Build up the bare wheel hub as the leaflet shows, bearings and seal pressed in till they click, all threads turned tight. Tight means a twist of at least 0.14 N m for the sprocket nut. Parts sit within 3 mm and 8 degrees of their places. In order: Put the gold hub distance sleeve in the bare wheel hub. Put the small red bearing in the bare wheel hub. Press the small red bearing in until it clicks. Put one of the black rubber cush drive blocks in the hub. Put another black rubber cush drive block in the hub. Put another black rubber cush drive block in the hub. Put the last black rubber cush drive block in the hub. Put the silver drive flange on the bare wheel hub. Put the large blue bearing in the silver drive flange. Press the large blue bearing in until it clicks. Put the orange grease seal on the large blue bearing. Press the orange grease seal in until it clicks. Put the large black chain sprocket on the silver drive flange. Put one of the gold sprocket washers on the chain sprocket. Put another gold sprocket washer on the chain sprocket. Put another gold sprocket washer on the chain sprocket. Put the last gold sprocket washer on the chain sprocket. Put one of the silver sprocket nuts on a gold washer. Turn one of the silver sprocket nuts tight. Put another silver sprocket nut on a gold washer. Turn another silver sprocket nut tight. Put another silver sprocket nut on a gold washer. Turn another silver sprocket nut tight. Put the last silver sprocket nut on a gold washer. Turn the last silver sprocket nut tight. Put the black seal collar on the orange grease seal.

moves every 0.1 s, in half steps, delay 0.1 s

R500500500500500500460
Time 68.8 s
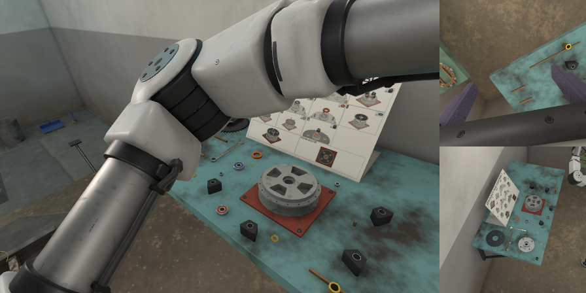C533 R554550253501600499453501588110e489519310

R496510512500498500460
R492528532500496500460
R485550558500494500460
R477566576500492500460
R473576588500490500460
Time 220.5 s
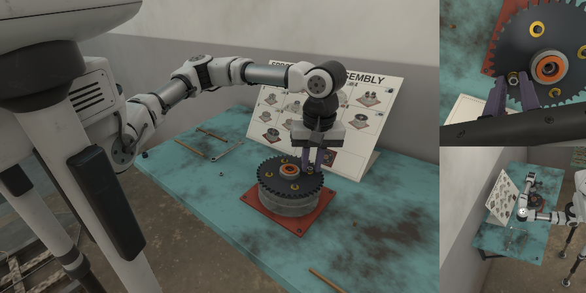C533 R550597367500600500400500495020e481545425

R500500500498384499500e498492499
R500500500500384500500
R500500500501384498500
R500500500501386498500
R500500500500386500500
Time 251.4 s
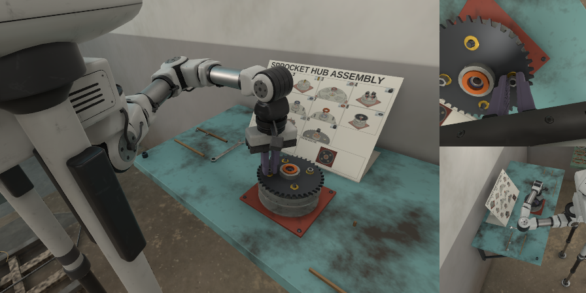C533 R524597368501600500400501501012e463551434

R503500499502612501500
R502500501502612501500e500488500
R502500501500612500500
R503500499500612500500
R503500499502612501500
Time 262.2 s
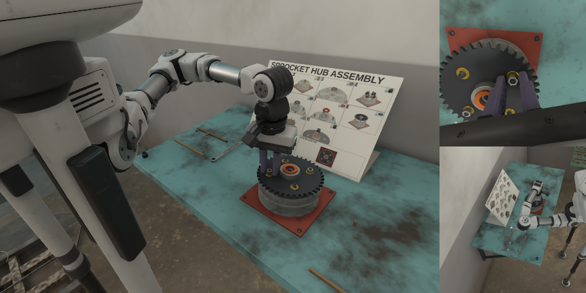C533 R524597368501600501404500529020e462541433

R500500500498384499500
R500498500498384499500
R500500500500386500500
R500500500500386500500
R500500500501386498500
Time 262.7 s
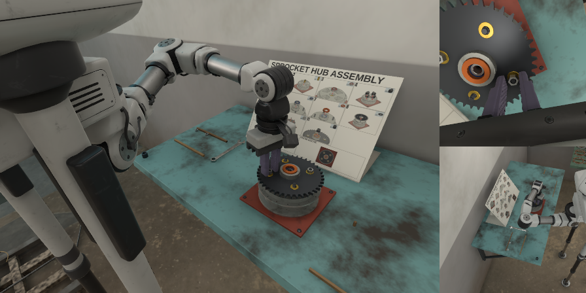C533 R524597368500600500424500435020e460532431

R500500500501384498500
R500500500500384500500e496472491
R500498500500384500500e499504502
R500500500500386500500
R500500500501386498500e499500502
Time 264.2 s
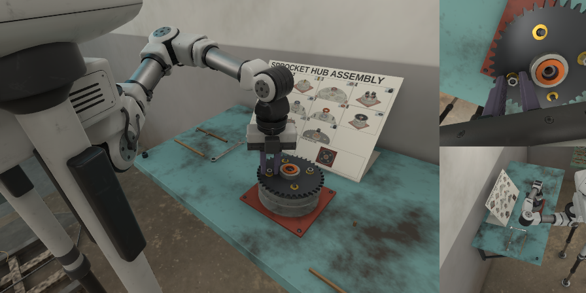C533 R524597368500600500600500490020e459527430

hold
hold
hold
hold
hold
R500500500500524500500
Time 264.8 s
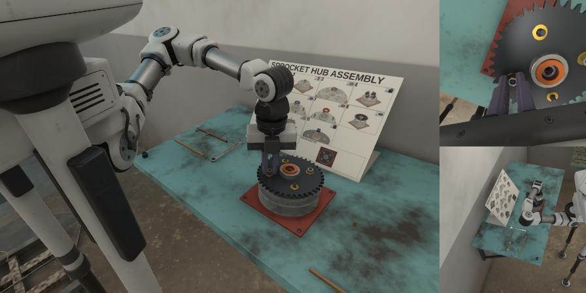C533 R524597368500600500600500490012e459527430

R500500500500566500500
R500500500500600500500
R500500500500614500500e506540510
R500500500500614500500
R500500500500614500500
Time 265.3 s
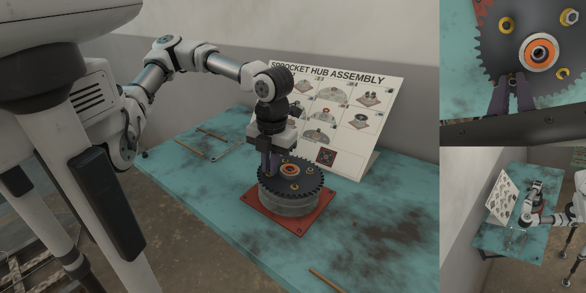C533 R524597368500600500563500422012e460535432

R500500500500614500500
R500500500500614500500
R500500500500614500500e507534504
R500500500500614500500
R500500500500614500500
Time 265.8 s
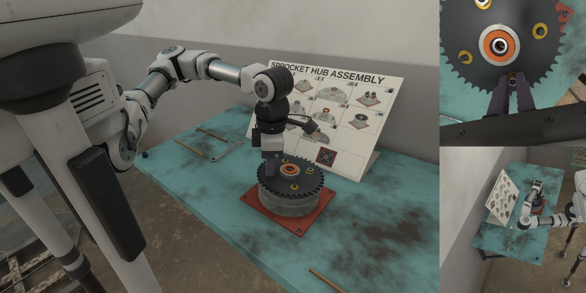C533 R524597368501600500469500405012e462543433

R500500500500614500500
R500500500502614501500
R500500500502614501500e505526503
R500500500500614500500
R502500501500614500500
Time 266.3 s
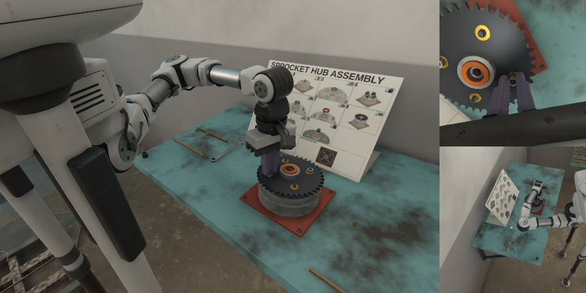C533 R524597367501600500403501474012e463549434

R502500501502616501500
R502500501502614501500
R502500501500614500500e501496498
R502500501500614500500e498488499
R502500501502614501500
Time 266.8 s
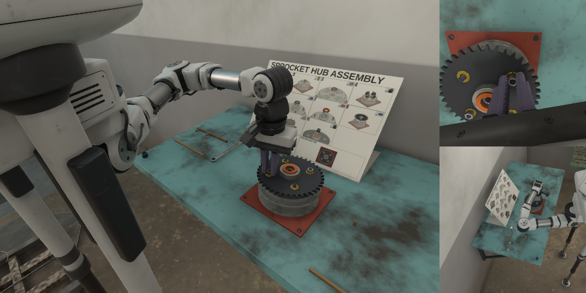C533 R524597368501600500427501568012e463551434

R502500501502614501500
R502500501500614500500
R502500501500614500500e499482497
R502500501500614500500
R503500499500614500500
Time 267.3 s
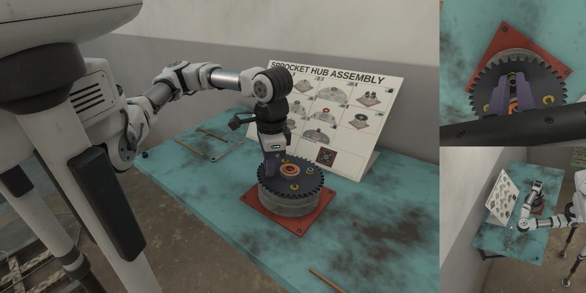C533 R524597368501600500517500599012e463550434

R503500499502590501500
R503500499500548500500
R503500499500514500500
hold
hold
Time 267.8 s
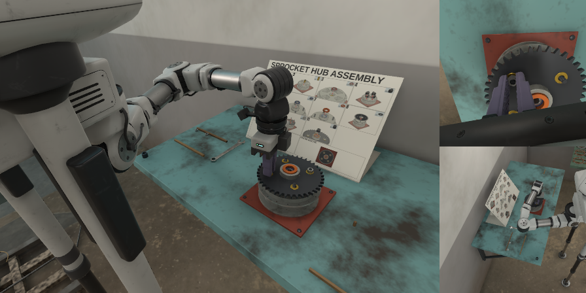C533 R524598368500600500556500583012e463552434

R503500499500500500510
R503500499500500500508
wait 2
R500500500500498500500
hold
R500500500500476500500
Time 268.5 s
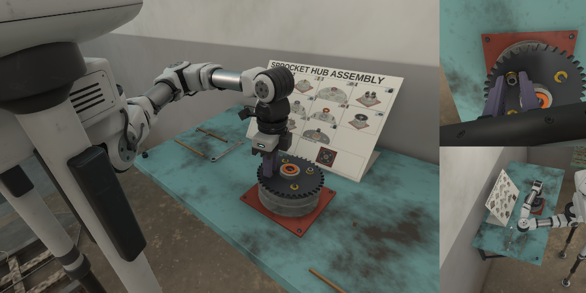C533 R524597368500600500556500583020e464552434

R500500500500432500500
R500500500500398500500
R500500500500386500500
R500500500500386500500
R500500500500386500500
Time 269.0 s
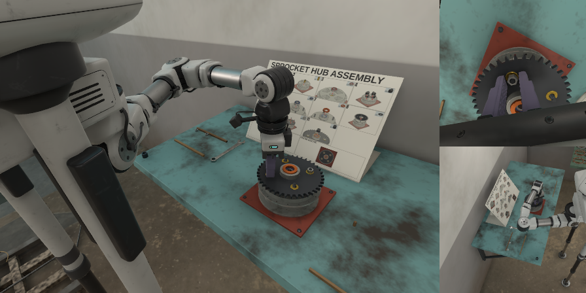C533 R524598368500600500489500599020e463547434

R500500500501384498500
R500500500501384498500
R500500500500386500500
R499500502498386499500
R500500500498384499500
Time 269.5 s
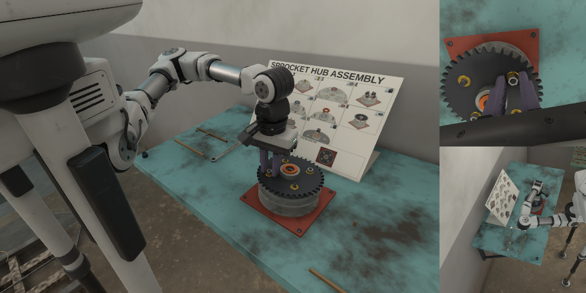C533 R524598368500600500410500544020e462540433

R498500499500384500500
R500500500500386500500
R500500500501386498500
R500498500501384498500
R500498500500384500500
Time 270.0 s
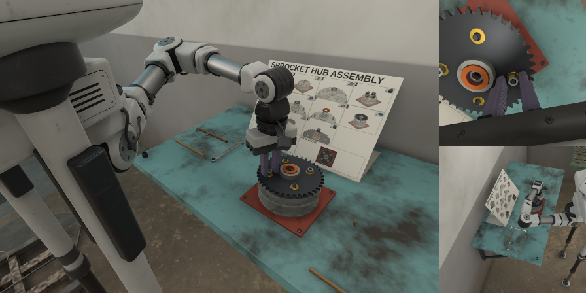C533 R524598368501600500415501448020e460531431

R499500502500384500500e495472493
R499500502500386500500e494488499
R500500500499386497500e500506500
R501500498501386498500
R500500500500384500500e502506501
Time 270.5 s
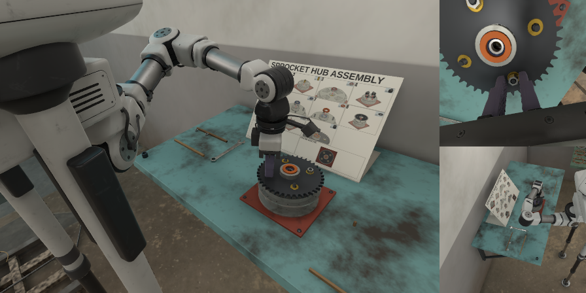C533 R524597368501600500499500400020e460528430

R500500500500384500500e501506503
R500500500500384500500
R500500500501386498500e501498498
R500500500501386498500e499506502
R500502500500386500500
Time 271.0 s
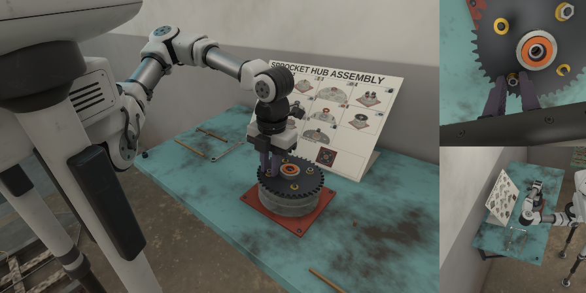C533 R524597367501600500584500445020e460528430

R500500500500408500500e501494498
R500498500500452500500
R500500500500486500500
hold
hold
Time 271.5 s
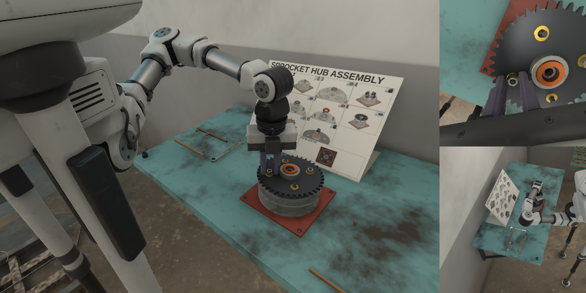C533 R524597368500600500600500494020e460528430

R500500500500500500480
hold
hold
hold
R500500500500508500500
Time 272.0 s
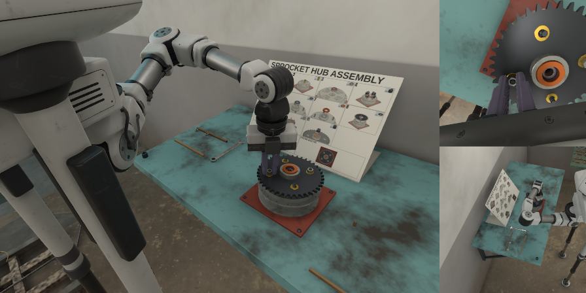C533 R524597368500600500600500494012e460528430

R500500500500546500500
R500500500500586500500
R500500500500610500500e503538511
R500500500500614500500
R500500500500616500500
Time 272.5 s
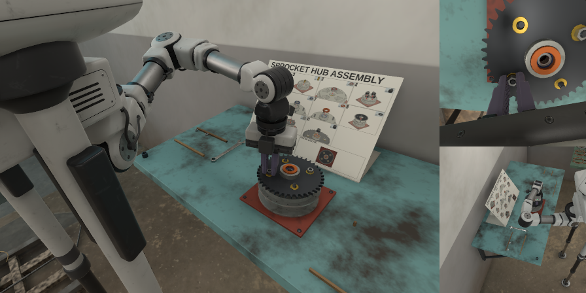C533 R524598368501600500579500439012e460534432

R500500500499616502500
R500500500499616502500
R500500500499614502500e506536506
R500500500500614500500
R500500500500616500500
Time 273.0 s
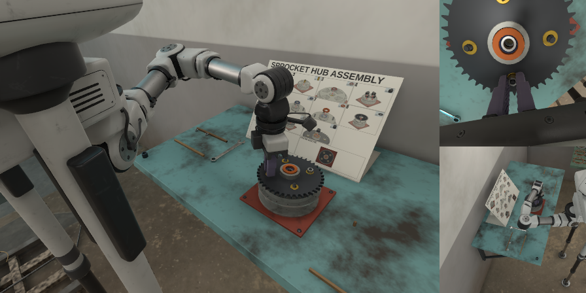C533 R524598368501600500491500400012e462542433

R500500500500616500500
R500500500499616502500
R500500500499614502500
R500500500500616500500e507528499
R502500501500616500500
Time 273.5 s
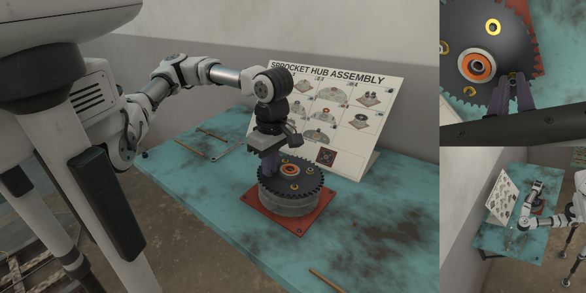C533 R524598368501600500411501455012e463548434

R502500501502616501500
R502500501502614501500
R502500501500614500500
R502500501500616500500e498488499
R502500501500616500500
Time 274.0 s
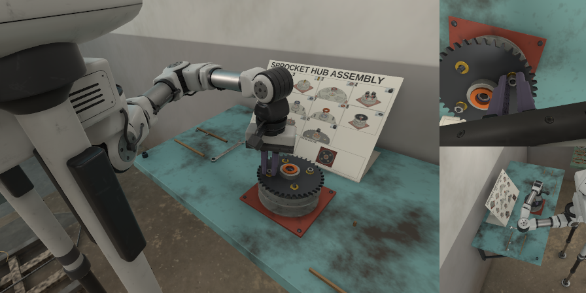C533 R524598368501600500414501552012e463552434

R502500501500614500500
R502500501502614501500
R502500501502616501500e505504498
R502500501500616500500e499480497
R502500501500616500500
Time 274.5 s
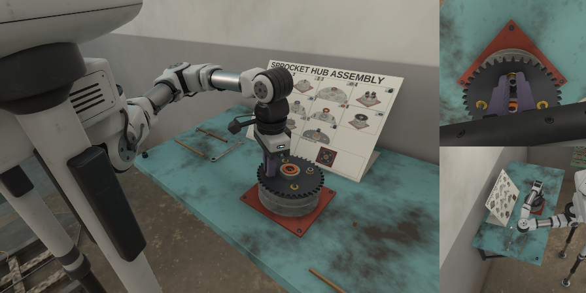C533 R524598368501600500498500600012e463551434

R502500501500608500500
R503500499500570500500
R503500499500528500500
hold
hold
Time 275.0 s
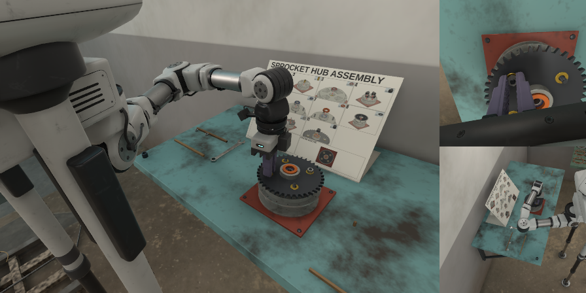C533 R524598368500600500557500582012e463552434

R503500499500500500510
R503500499500500500508
hold
R500500500
R498500499500492500500
R498500499500454500500
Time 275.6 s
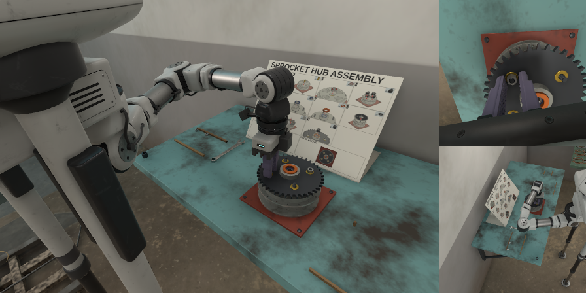C533 R524598368500600500557500582020e464552434

R500500500500412500500
R499500502500390500500
R499500502500386500500
R500500500500384500500
R500500500500384500500
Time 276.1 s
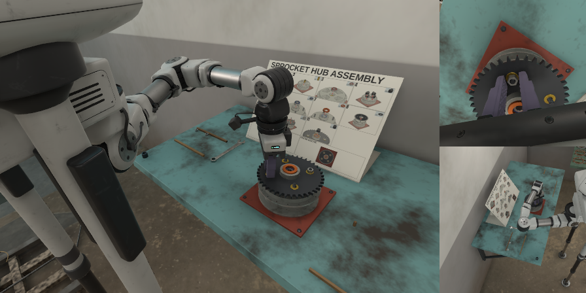C533 R524598368500600500481500598020e462546434

R500500500500386500500
R500500500500386500500
R500500500500384500500
R500500500501384498500
R500500500501386498500
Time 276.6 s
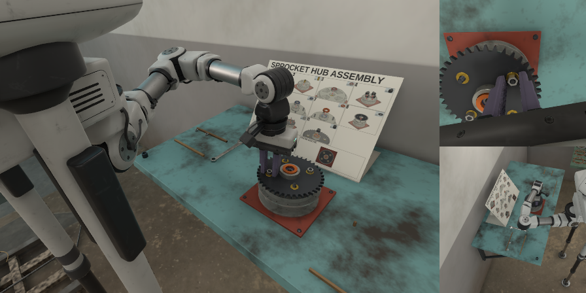C533 R524598368500600500407500536020e461539433

R500500500500386500500
R500500500498384499500
R500500500498384499500e494476494
R500498500500386500500
R499500502500386500500
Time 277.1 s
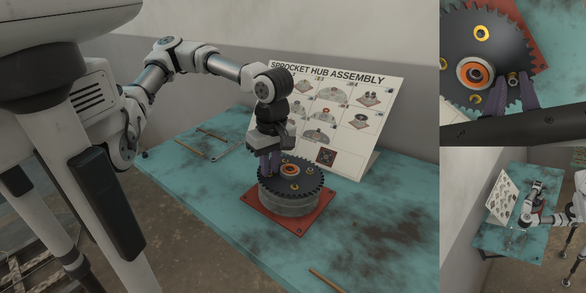C533 R524598368500600500420500440020e460532431

R500500500501384498500
R500500500501384498500e498496499
R500498500500386500500e502506501
R500500500500386500500
R500500500500384500500e500500500
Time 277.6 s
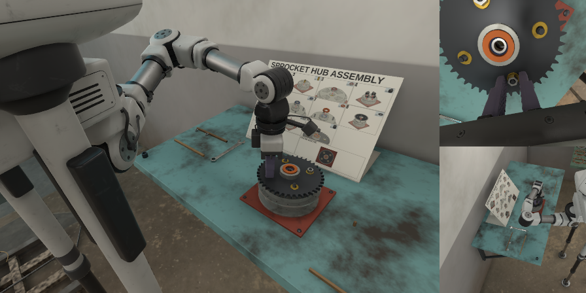C533 R524598368500600500507500400020e460527430

R500500500500384500500e501506503
R500502500500384500500e499502502
R502500501501386498500e502504501
R500500500501386498500
R500500500500392500500
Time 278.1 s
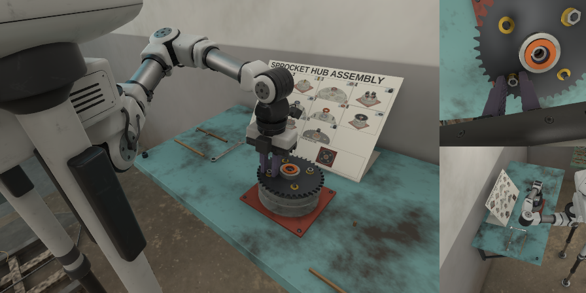C533 R524598368501600500588499453020e460528430

R500500500500430500500e498482495
R500500500500472500500
hold
hold
R500500500500500500500
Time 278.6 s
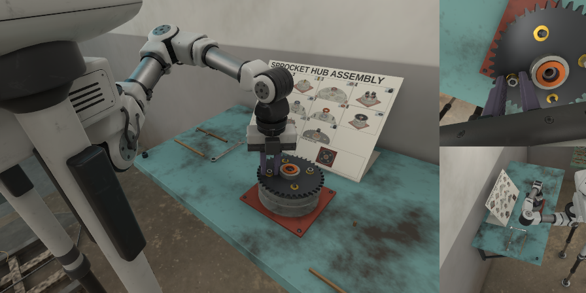C533 R524598368501600500600499492020e459526430

hold
R500500500500500500480
hold
hold
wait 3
R500500500500524500500
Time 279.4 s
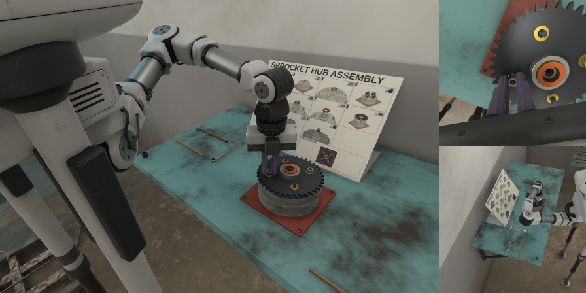C533 R524598368501600500600499492012e459526430

R500500500500566500500
R501500498500598500500
R500500500500610500500
R500500500500612500500e504538509
R500500500500612500500
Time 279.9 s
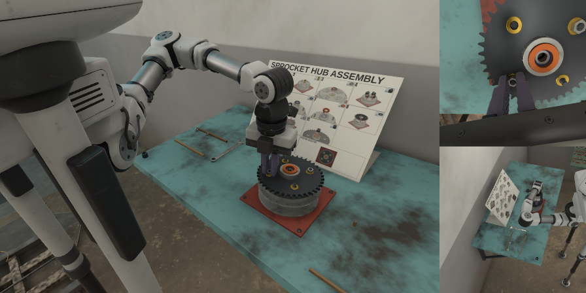C533 R524598368501600500573500431012e460533432

R500500500499612502500
R500500500499614502500
R500500500500614500500
R500500500500612500500e507534504
R500500500500612500500
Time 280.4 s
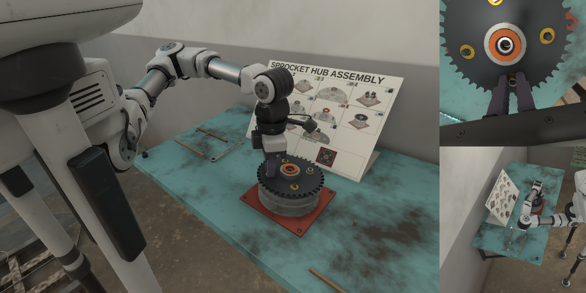C533 R524598368501600500483500402012e461541433

R500500500500612500500
R500500500502614501500
R499500502502614501500
R499500502500612500500
R499500502500612500500e504526500
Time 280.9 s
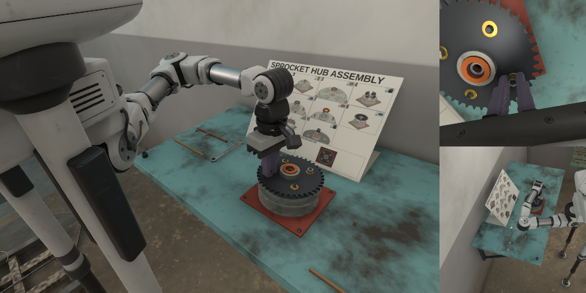C533 R524598367501600500408501460012e462547434

R502500501500612500500
R502500501502612501500
R502500501502612501500
R502500501502614501500e507522499
R502500501500614500500e501494498
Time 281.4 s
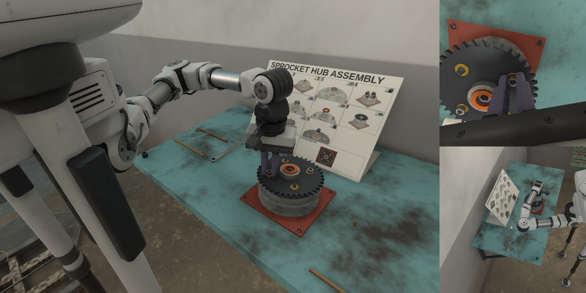C533 R524598367500600500416500554012e464553434

R502500501500612500500e496480500
R502500501500612500500
R502500501500612500500
R503500499500614500500
R503500499500614500500
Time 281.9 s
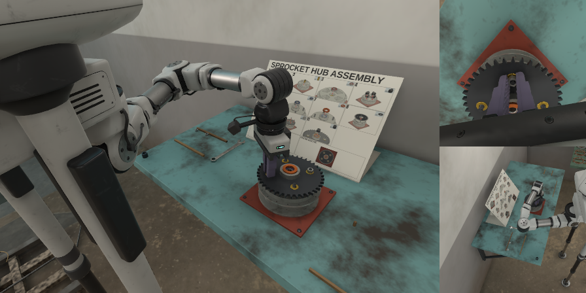C533 R524598368501600500498500600012e463553434

R503500499500592500500
R503500499500552500500
hold
hold
hold
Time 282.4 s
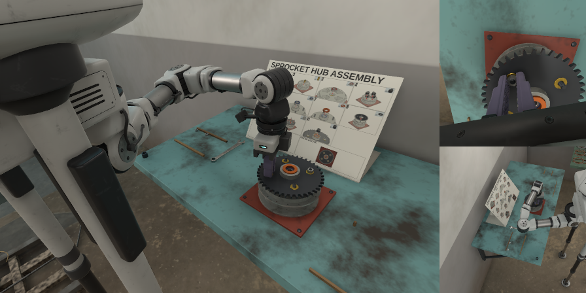C533 R524598368500600500546500589012e464554434

R501500498500502500510
R501500498501502498509
hold
hold
R500500500500502500500
hold
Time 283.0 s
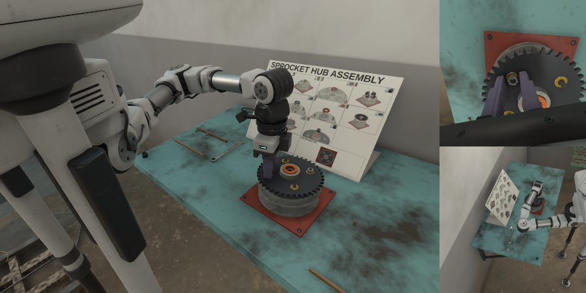C533 R524598367501600500547499588021e464554434

R499492502
R500478500
R500474500
R500484500
hold
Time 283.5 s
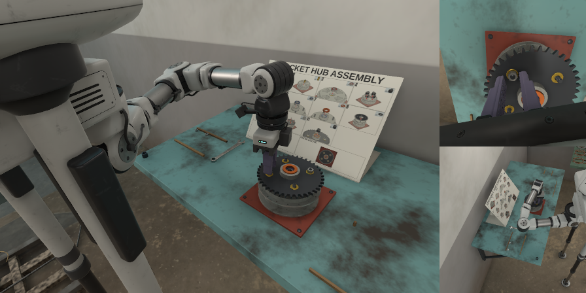C533 R524594368501600500548499588021e464552434

hold
R494478511500482500504e483462502
R486456526500462500500e460440506
R467454557500434500500e423446513
R451472583500416500500e390472518
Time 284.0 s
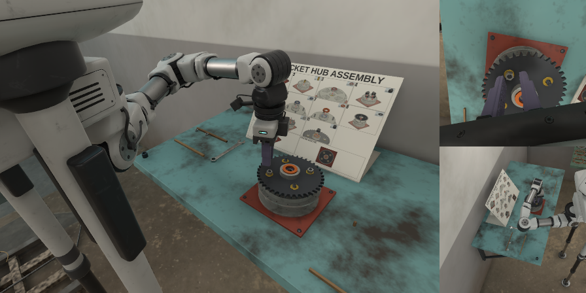C533 R521588373501600500525500597021e456544435

R442490600500400500500
R442502600500394500500
R445510593500392500500
R447514590500392500500
R449516586500392500500
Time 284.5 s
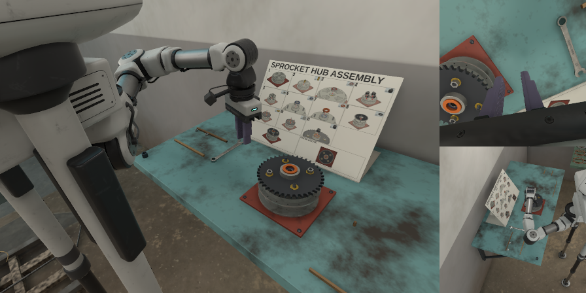C533 R507588397501600500438500579025e426541436

R448516583499392502500
R452514581499392502500
R453514579500392500500
R453514579502392501500
R453514579502390501500
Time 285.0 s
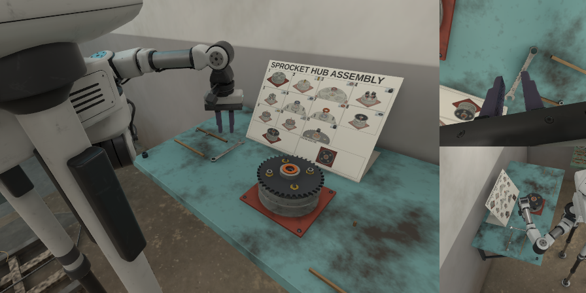C533 R494592418500600500400500495025e405539431

R455512580502390501500
R453514579502392501500
R452514581500392500500
R451514583500392500500e463500480
R450514584502392501500e466510484
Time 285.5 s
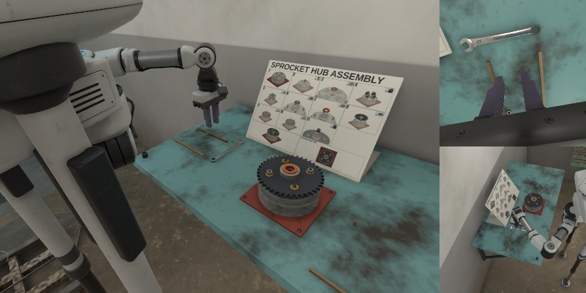C533 R482595439500600500447500415025e393537425

R449516586502392501500e474506486
R446522591502392501500
R444528595502392501500
R445542593502398501500
R450554584502406501500
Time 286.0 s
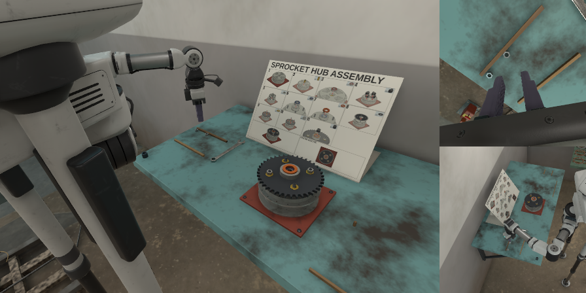C533 R469602462500600500537500407025e388538422

R463560560502428501500
R480556533503450499500
R494536511503476499500
hold
R503502499500500500500
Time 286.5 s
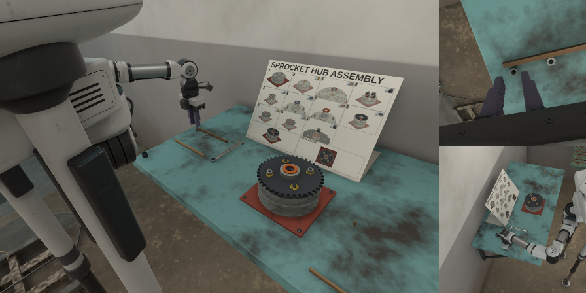C533 R464613471500600500570500428025e388543423

hold
hold
R497520496500520500500
R496538495500536500500
R496542495500530500500
